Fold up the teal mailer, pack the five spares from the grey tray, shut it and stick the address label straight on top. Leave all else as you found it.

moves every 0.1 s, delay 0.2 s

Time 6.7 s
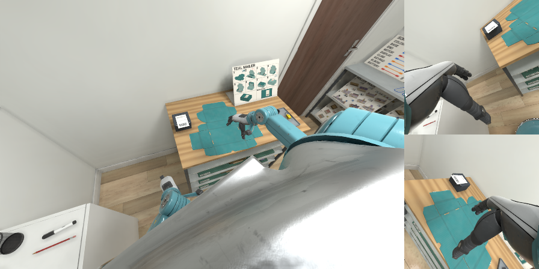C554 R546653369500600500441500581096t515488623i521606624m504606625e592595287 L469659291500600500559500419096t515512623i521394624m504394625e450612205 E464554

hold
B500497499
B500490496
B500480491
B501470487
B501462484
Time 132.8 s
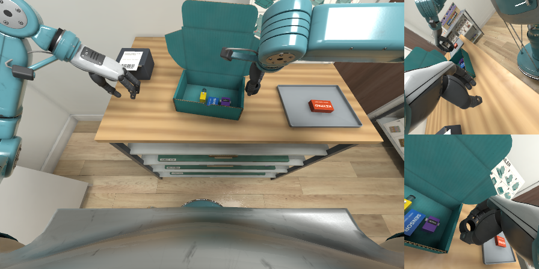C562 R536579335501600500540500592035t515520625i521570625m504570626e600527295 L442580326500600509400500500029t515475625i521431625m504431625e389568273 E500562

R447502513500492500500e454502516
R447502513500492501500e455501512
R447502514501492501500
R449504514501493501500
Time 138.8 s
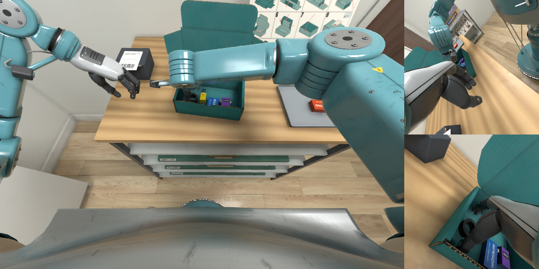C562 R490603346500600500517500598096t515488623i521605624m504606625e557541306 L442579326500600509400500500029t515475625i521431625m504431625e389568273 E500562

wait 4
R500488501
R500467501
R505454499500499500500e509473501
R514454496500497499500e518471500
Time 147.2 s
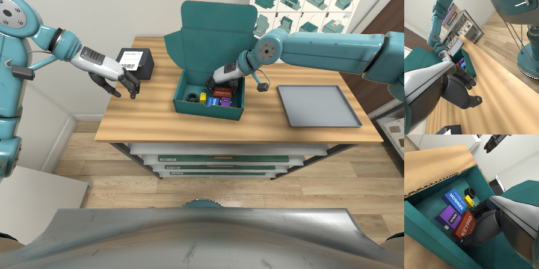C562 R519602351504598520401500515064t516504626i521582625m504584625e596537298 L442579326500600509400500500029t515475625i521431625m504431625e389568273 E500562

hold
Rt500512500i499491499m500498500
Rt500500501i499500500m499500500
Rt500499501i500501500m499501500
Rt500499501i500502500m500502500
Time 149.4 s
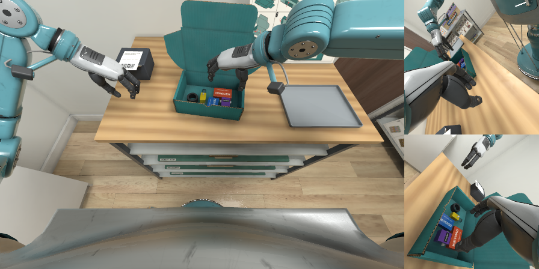C562 R518576335499596528409488540082t515499625i521595625m504595626e607523289 L442579326500600509400500500029t515475625i521431625m504431625e389568273 E500562

hold
R500501501500500500500
hold
hold
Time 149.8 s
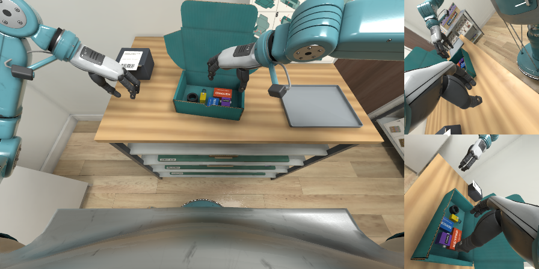C562 R518574334499596528410487542082t515499625i521595625m504595626e609522288 L442579326500600509400500500029t515475625i521431625m504431625e389568273 E500562

R500498499 L500498500
R500491499e501507499 L500491499e499489498
R500482499e501509497 L500482499e500479496
R501476499e499504496 L500475499e501474496
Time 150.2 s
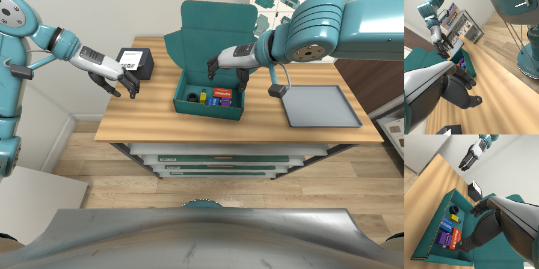C562 R518574334499596528410487542082t515499625i521595625m504595626e609522288 L442579326500600509400500501029t515475625i521431625m504431625e389568273 E500562

R500473499501500500500e498500496 L500473499e502474498
R500477500e497497496 L500477500e502477498
R500481501e497495496 L500481500e503479497
R500481500e496494496 L500481500e503479497
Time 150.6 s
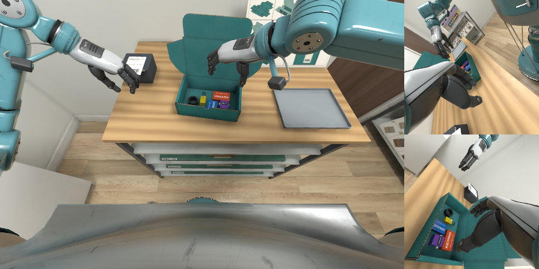C562 R518572338499596529410486542082t515499625i521595625m504595626e609533291 L442577330500600509400500500029t515475625i521431625m504431625e389567277 E500562

R500480500e495495496 L500480501e503478497
R500481501e494497496 L500482501e503478497
R500486501499500500500e494499496 L500486501e503480495
R500494501e494505497 Le502488496
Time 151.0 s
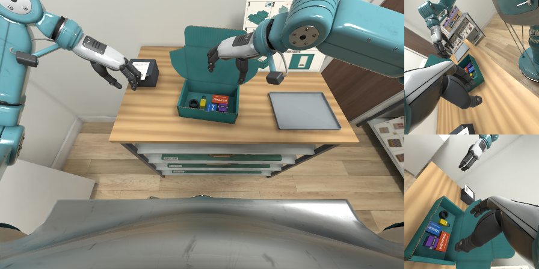C562 R518573341499596529410486542082t515499625i521595625m504595626e607540292 L442578334500600509400500500029t515475625i521431625m504431625e390567280 E500562

Re496508499
hold
hold
hold
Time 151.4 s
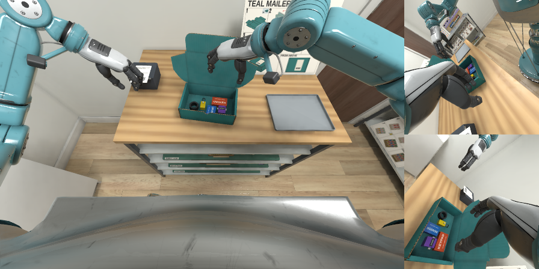C562 R518576344499596528410487542082t515499625i521595625m504595626e605547293 L442581336500600509400500500029t515475625i521431625m504431625e391566280 E500562

R499496501502507502500t500499500i500499500 L519511505500502500500t500498500i500501500m500501500
R499494503504514505500t500505500i500493500m500494500 L539523511500504500500t500494500i500505500m500505500
R499493504505516506500t500510500i500488500m500489500 L547529514500506500500
R499492504505516506500i500488500m500489500 L546528514500506500500t500494500i500505500m500505500
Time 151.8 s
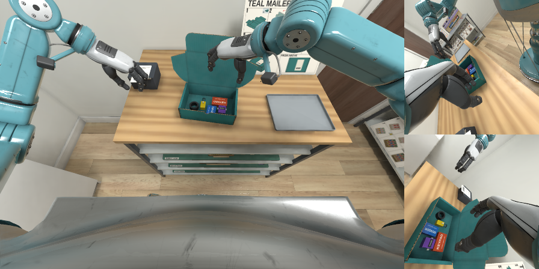C562 R518574344499595530414484548082t515498625i521594625m504595626e605547293 L447584337500600509400500503028t515475625i521431625m504431625e393567281 E500562

R498492503505516506500t500509500i500488500m500488500 L545528513500505499500t500495500i500505500m500505500
R498493503505516507500t500509500i500488500m500488500 L544529513501505499500t500495500i500505500m500505500
R499493503505516507500t500509500i500488500m500488500 L539534511501505500500t500495500i500505500m500505500
R499493503505517506500t500509500i500495500m500494500 L531536508501504500500t500495500i500506500m500505500
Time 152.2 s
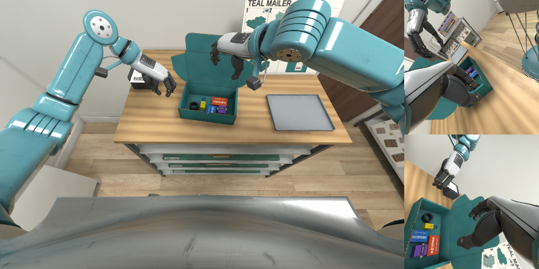C562 R517571346498593537430473566056t515509625i521579625m504582626e604549293 L467596343501600508401500511015t515468625i521438626m504438625e407572289 E500562

R498492504505517506500t500509500i500496500m500494500 L517524504t500495500i500506500m500505500
R497493504505516506500t500501499i500497499m500498499 Lt500495500i500506500m500505500
R498493503505516506500t500509498i500491498m500493498 Lt500495500i500506500m500505500
R498493503505516506500t500504500i500499500m500498500e484504508 Lt500498500i500503500m500501500
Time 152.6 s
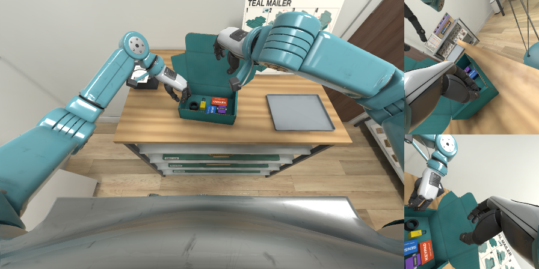C562 R517568348499590544451461578036t515520625i521571625m504572626e600553295 L478608346502600508401500516003t515462625i521444626m504444625e418576291 E500562

R498493504505516506500t500507499i500498500m500498500e483503508 Lt500493498i500505498m500502499
R498494505505516506500t501514497i500493499m500496499e481504508 Lt501488496i499509496m500504498
R498495505505516506500t500501500i500501500m501500500 Lt501487496
R499495505505516506500t500496501i500504501m500502501 Lt501494498i500501499m500501500
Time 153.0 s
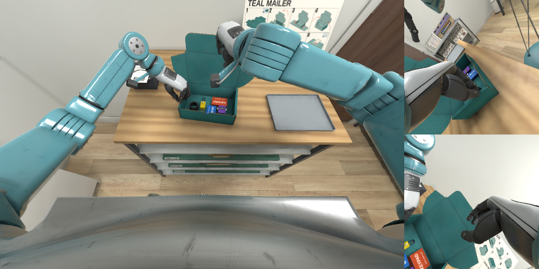C562 R516565350502586550475452584027t515526624i521567625m504568625e593556298 L478608346502600509401500515000t515459625i521450625m504447625e418576291 E500562

R499495505505517506500t499492502 Lt501495499i501500500
R499495507504516506500 Lt501496499
R500492514503513505500
R501489524503509503500 Lt501496498i500499500
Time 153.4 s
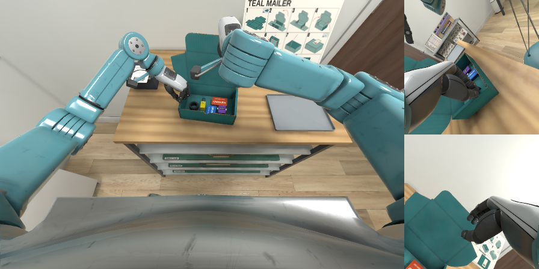C562 R515562352506583555501445583029t515525624i521569625m504569626e583558301 L478608346502600509401500515000t514459625i521451625m504449625e418576291 E500562

R504489537502505501500e495488505 Lt501497498
R506491543e500487504
R505495529 Lt501495499m500501500
R502498510 Lt501494499i500500499
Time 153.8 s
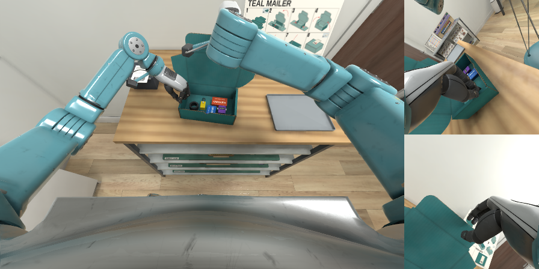C562 R517558365510582557513443581030t515524624i521569625m504569626e578556303 L478608346502600509401500515000t514460624i521451625m504449625e418576291 E500562

L500500500
Lt501496499i500499500
hold
Lt501497499i501498500
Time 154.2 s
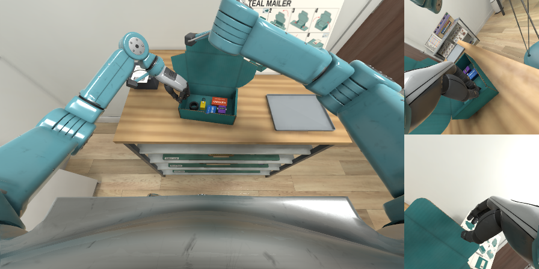C562 R517557369510582557513442581030t515524624i521569625m504569626e578554304 L478608346502600509401500515000t514459625i521451625m504449625e418576291 E500562

hold
hold
hold
Li500498500
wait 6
R500505501t500506500i500495500m500494500 L500503500
R500509501 L500507499
R501511501t500506500i500494500m500494500 L500509499
R501510501t500505500i500494500m500494500 L500508499
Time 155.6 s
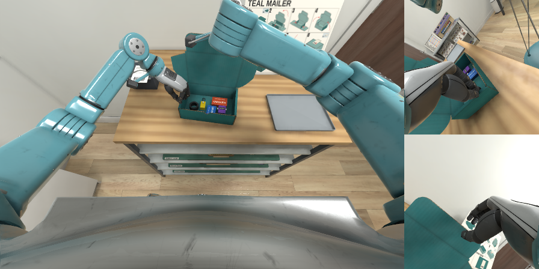C562 R517559370510582557513442581026t515526625i521567626m504567626e578554304 L478609346502600509401500515000t514460625i522451625m504449625e418576291 E500562

R500511501t500504500i500494500m500494500 L500506500
R500511501t500504500i500494500m500494500 Lt501490497i500502499m500501500
R500507501t500505500i500494500m500494500 Lt502483494i499506497m500503499
Rt500505500i500494500m500494500 Lt503480492i499508496m500504499
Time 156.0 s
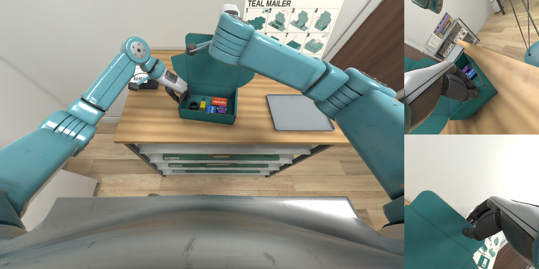C562 R518563370510582557513442581012t515533625i521560626m504559626e578557303 L478610346502600509401501516000t514460625i522452625m504451624e418577291 E500562

Rt500505500i500494500m500494500 Lt503482493i499507496m500503499
R499500499501500500500t500501499i500498499m500498499 Lt503484494i499506497
R499502493507500499500t501510496i499492496m500497497 Li498505497
R498505487514500498500t502520492i499487494m501494496
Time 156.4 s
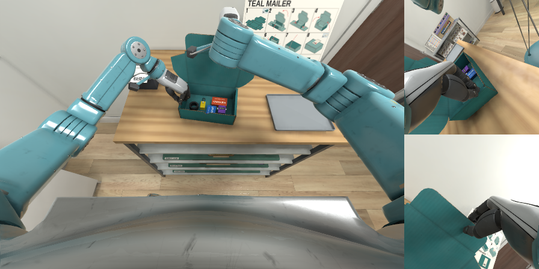C562 R518564370510582557513442580004t515536625i521555627m504553627e578558303 L478610346502600509401501516000t513458624i522453624m504451624e418577291 E500562

R497505484518500497500t503526489i499484493m501492496e506510495 Lt504484495
R497506484518500497500m501492496
R497508486518500497500
R497510488518500496500m500492496 Lt504487496i500504498m501501500
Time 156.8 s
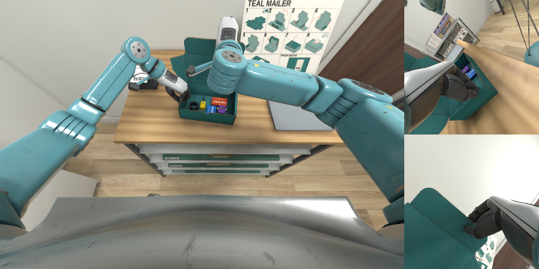C562 R517565365512568573511426567000t516538624i523553625m504553625e580561301 L478610346502600509401501516000t512458624i521453624m504451623e418577291 E500562

R497513489518500496500i496485493 Lt504489496i500503498
R497516490518500496500 Lt503490497i500502499
R498521491518500496500 Lt503490497m500501500
R499525493518500496500 Lt503488496i499503498
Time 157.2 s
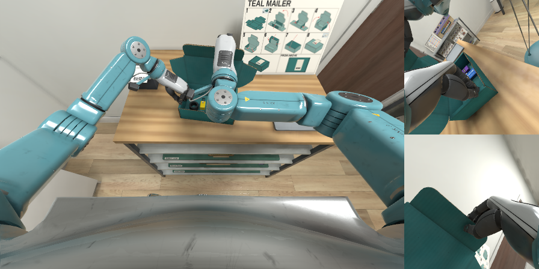C562 R516567359514545588508411544000t516540623i523553625m504553625e581567299 L478610347502600510401501515000t513458625i521453624m504451624e418577291 E500562

R499527497517500496500t503519491i498483492m501490494e494522488
R500529500517500496500 L499505500t503489497
R501531504517500497500e487522488 Lt504486496i500505498m500502500
R501530507516500497500e485521487 Lt504485495
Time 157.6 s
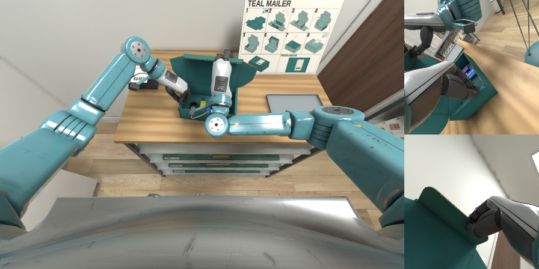C562 R515574356516519597503402519000t515542623i520553625m504554625e579574295 L478610347502600509401501516000t512458625i521453624m504451624e418577291 E500562

R501521505509500498500 Lt503490497i500502499m500501500
R501511503502500499500t503522491i501486494m500491497 Lt503497499i500498501m500499501
hold
Lt503494498i499500500m500500501
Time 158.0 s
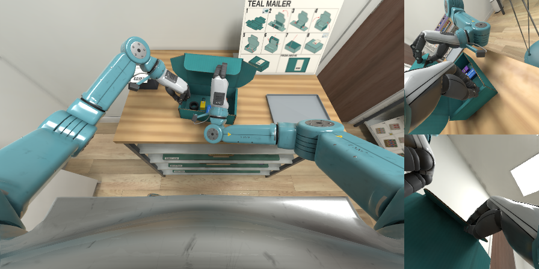C562 R516582357516498599500400498000t515539623i519552624m504554624e574582291 L478610347502600510401501515000t513458625i521453625m504451624e418577291 E500562

R501506502t502517493i500489496m501493497 Lt503485495i499507497m500503499
R500509500t501506498i500496499m501497499 Lt503483494i499508496
R498513499496500500500t500499500i500500499m500500499 Li499509496
R498516502493500501500t500498500i500500499m500500499 Lt504483494m501504499
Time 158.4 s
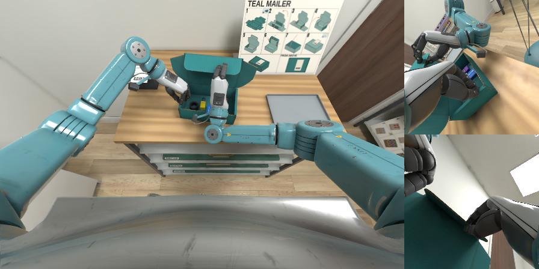C562 R515582357516498599500400498000t515539624i519553625m503555626e573582291 L478610347502600509401501516000t513458625i521451625m504451624e418577291 E500562

R500518505491500502500t500498500i500499499m500499499 Lt505475490i498514493m501506497
R501517507489500502500t500499499i500498499m501498498 Lt504485494i499508496m501503499
R501516508489500501500t500496499i500502499m501500497 Lt505476490i498515493m500506497
R501512509490500501500t500490500i501510499m501509499 Lt503480492i497512495m500505498
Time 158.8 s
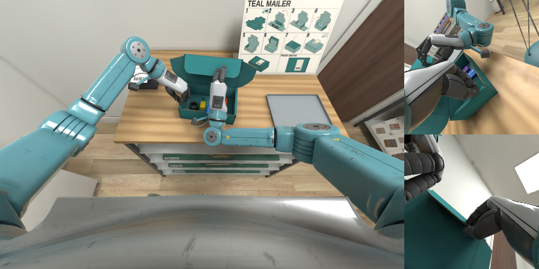C562 R515588357516506599501400506010t515535624i519558626m503562627e573584289 L478610347502600510401501515000t513456624i522451625m504451624e418577291 E500562

R501509506491500501500t500487501i502517499m501511498 Lt503486495i499509497m500503499
R499500491494500501500i502516499m501512498 Lt503491498i500505499m501501500
R496489475i502508500m501508498 Lt503497499i501501500m500500501
R495482468i501500501 Lt503498499m500499501
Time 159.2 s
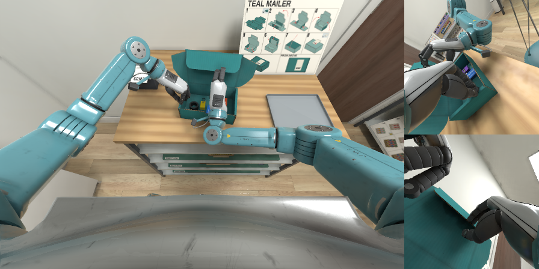C562 R515592359515519597502402519030t515526624i520569624m504571625e574584288 L478610346502600509401501515000t512456625i520451625m504451624e418577291 E500562

R495480470e505506493
R497486483m499497501e502506494 Lt503495498
R499495495m499495502 Lt503492497i500503498m500501500
Lt503490497i500504498
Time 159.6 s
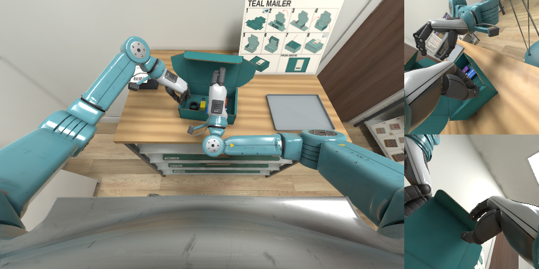C562 R513585346515521597503402521038t515522624i521573625m505577624e577586286 L478610346502600509401501515000t513458625i521451625m504451624e418577291 E500562

Lt503489497i500505498
Lt503492498i500502499
Lt503494498i500500499m500500501
Lt503495499i499499500m500499501
R499500501
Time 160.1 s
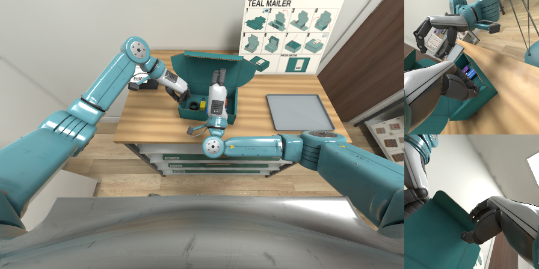C562 R513584346515520597503402520035t515522624i521572625m504572625e577587285 L478610346502600509401501516000t513459625i521453625m504452624e418577290 E500562

Lt503493498i500501500
Lt503491497m500500501
Lt503490497i500503499m500501500
Lt503490497i499504498
R505500500498499504500 L497498501498498500500t503493497i499500499m500499500
R514500499494497510500 L494485503497495498500t502504499i500491501m500491501
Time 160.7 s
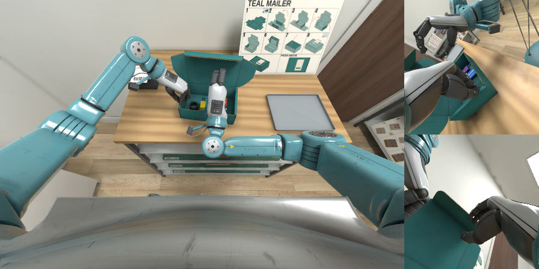C562 R513584346515520597503402520035t515522624i521572625m504572625e577587285 L478610346502600509401501516000t513458625i521451625m504451624e418577291 E500562

R521500498492496514500 L493478506495491495500t502516500i501484501m500483501
R523499497491495515500 L492482507493487492500t502521501i501482501m500478502
R523499497491495515500 L490490507492486491500i500484499m500486500
R523499498491495516500e527493491 L488493508492486491500i499491499m500492499
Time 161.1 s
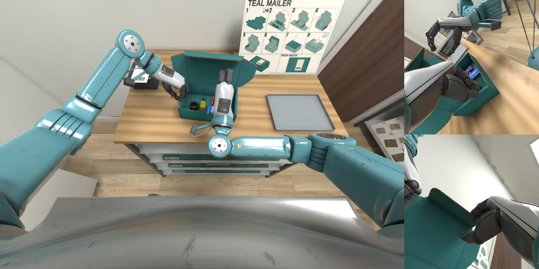C562 R518584345509529595514405528035t515522624i521572625m504572625e583586283 L476605347505600505400504508002t514461624i521444626m504443625e416575291 E500562

R522500498491495516500e528491491 L488493508492485491500m500498499
R523500498491495515500e528490489 L489493508492485491500
R523500498491495515500e529489486 L489494508492485491500
R523499498491495516500e529487485 L489493508492485490500
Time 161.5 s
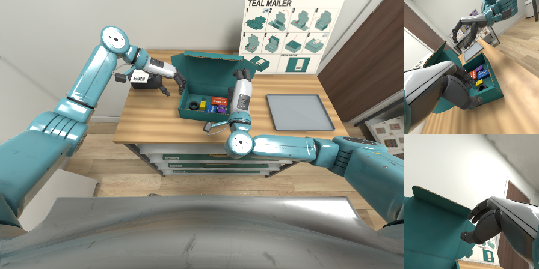C562 R527585344493542590533415542035t515522625i521572625m504572625e595584278 L472601350518598496403518485034t515478625i521429625m504428625e413576289 E500562

R523500498491495516500e529485485 L488494507492485491500
R523500498491495515500e529482484 L488493507492486491500
R522500500491495515500e528480483 L489493507492486491500
R521500502491495516500e526478483 L489493508492485491500
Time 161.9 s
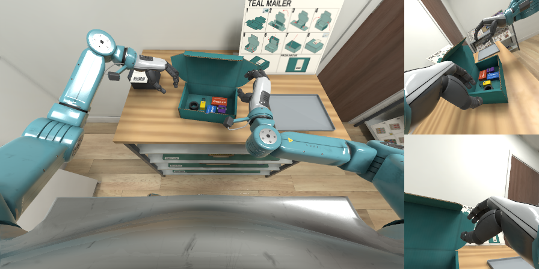C562 R537585343475551583547432556035t515522625i521572625m504572625e608578272 L467598353534594490412527461035t515478625i521428625m504428625e410578286 E500562

R520501504491495516500e524477484 L490494507492485491500
R520500507491495515500 L490495507492485491500
R518500513491495515500 L491494508493485491500
R517500518491495515500 L492494508493486491500
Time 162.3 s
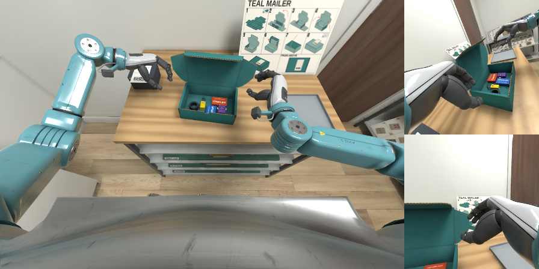C562 R545585343457553573556453568035t515522625i521572625m504572625e619569265 L463594356549587488427532440035t515478625i521428625m504428625e408580283 E500562

R515499523491495515500 L493495508492486491500
R514499527491495516500 L494495509492485491500
R513499528491495516500 L496496509492485491500
R512499529491495515500 L497496509492485491500
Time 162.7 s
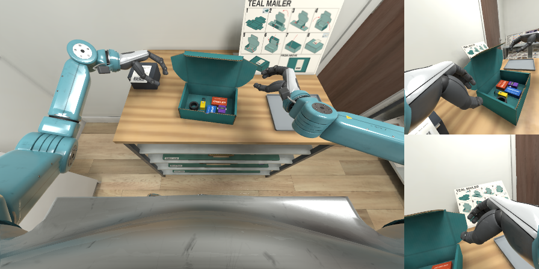C562 R551585350440551561558476578035t515522625i521572625m504572625e626560261 L460591360562578491447533422035t515478625i521428625m504428625e406582279 E500562

R509499523493497512500 L499496509492486491500
R504499511 L500496509492486490500
R501500502 L501496509492485490500
L502497509492485491500
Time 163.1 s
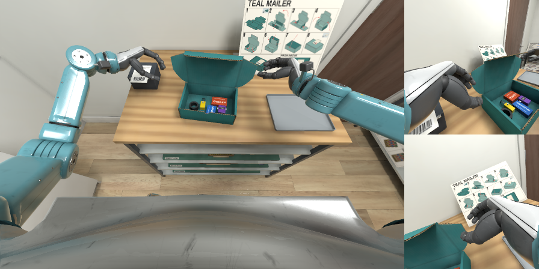C562 R556584361425543551556499583035t515522625i521572625m504572625e626557263 L459589364574568497470528409035t515478625i521428625m504428625e406585276 E500562

L503496510492485491500
L503497510492485491500
L504497510493485491500
L504496510493485491500
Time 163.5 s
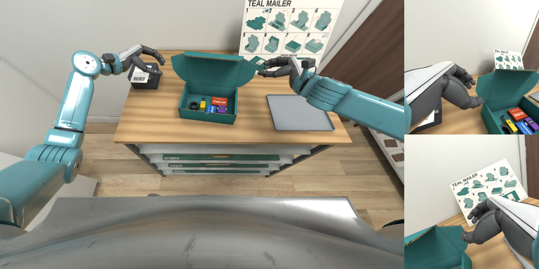C562 R556584362425543551556500583035t515522625i521572625m504572625e626557264 L460587369582556507495519402035t515478625i521428625m504428625e408588274 E500562

L504497510492485491500
L504497510492485491500
L504497508494489493500
L502498503497495496500
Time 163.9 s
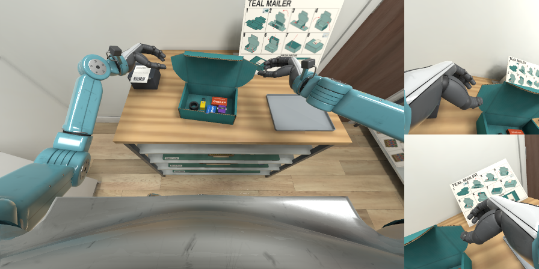C562 R556584362425543551556500583035t515522625i521572625m504572625e626557264 L462585374586546520519507402035t515478625i521428625m504428625e412591273 E500562

L500500501
L500501500
hold
hold
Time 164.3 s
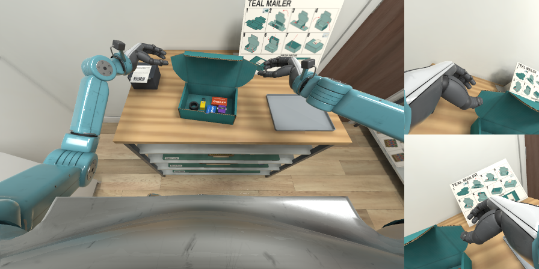C562 R556584362425543551556500583035t515522625i521572625m504572625e626557264 L463584376587542526529500404035t515478625i521428625m504428625e415592273 E500562

hold
R501500499
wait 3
Le492496501
Le479489501
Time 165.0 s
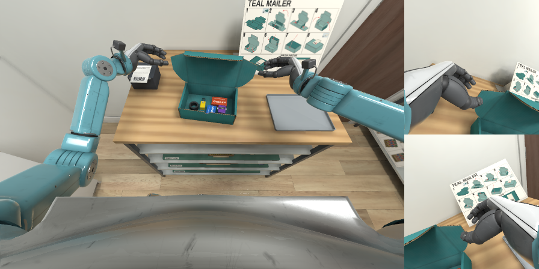C562 R556584362425543551556500583035t515522625i521572625m504572625e626557263 L463584376587542526528500404035t515478625i521428625m504428625e415592273 E500562

L500500500e472484502
Le472481503
L500500500e474480503
Le476479504
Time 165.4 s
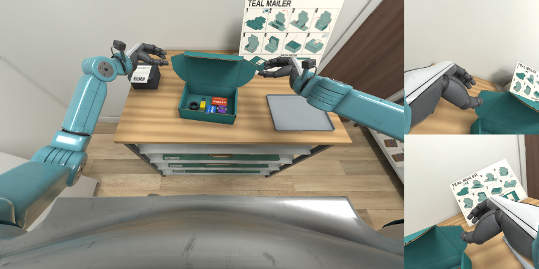C562 R556584362425543551556500583035t515522625i521572625m504572625e626557263 L463584376587542526528500404035t515478625i521428625m504428625e408588274 E500562

Le478478505
Le481477505
R497501502500499500500t500505500i500496500m500495500 L503502500t500493499i500504500m500504500e489483505
R490506505 L510506501499500501500e501495505
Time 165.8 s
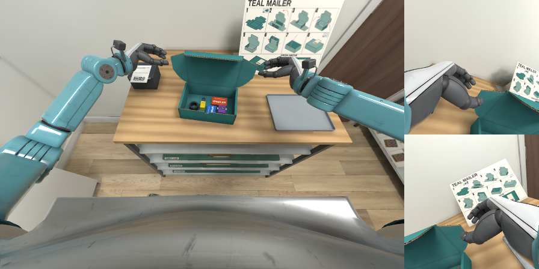C562 R556584361425543551556500583035t515522625i521572625m504572625e626557263 L463584376587542526529500404035t515478625i521428625m504428625e398579275 E500562

R485509507t500505500i500495500m500495500 L516509502i500504500m500505500e510505505
R484510508500500501500t500505500i500495500m500494500e490509513 L518509503t500496500i500504500m500505500
R484509507t500505500i500495500m500495500 L517509502i500504500m500505500
R486508506t500505500i500495500m500494500 L515508501t500498500i500504500m500505500
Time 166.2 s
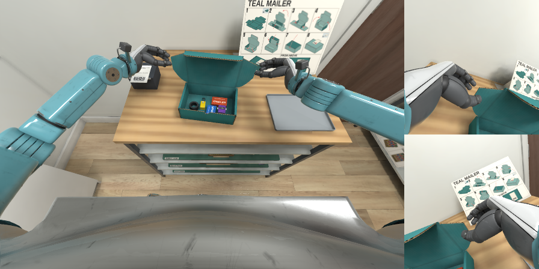C562 R552586363425543550555500583026t515526625i521568625m504567625e624560266 L467586376587543526529499404025t515472624i521432625m504432625e397576278 E500562

R489506505t500504500i500495500m500494500 L511506501t500497500i500504500m500505500
Rt500505500i500495500m500494500 L506503501t500497500i500504500m500505500
Rt500505500i500495500m500494500 L502501500t500497500i500504500m500505500
Rt500505500i500495500m500494500 Lt499497500i500504500m500505500
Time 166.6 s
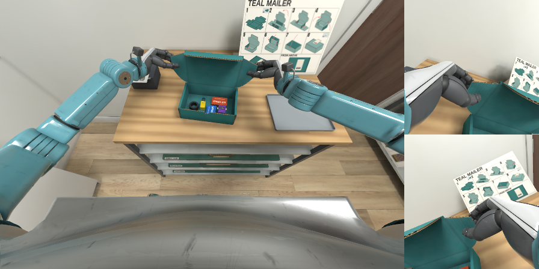C562 R546590366424542550555500583015t515532625i521562625m504561626e620563270 L473590377587543526528500404017t516470624i521437625m504438625e402579279 E500562

R498500497500503500500t500505500i500495500m500494500 L501500496500497500500t499496500i500504500m500505500
R495501490500510500500t500503500i500495500m500499499 L502500489500491501500i500505500m500505500
R493500485500515500500t500500499i500495500 L503500484500485500500t500496500i500505500m501500500
R491500484500517500500t500503499i500499499m500496498 L504500483501482500500t501500500i500505500
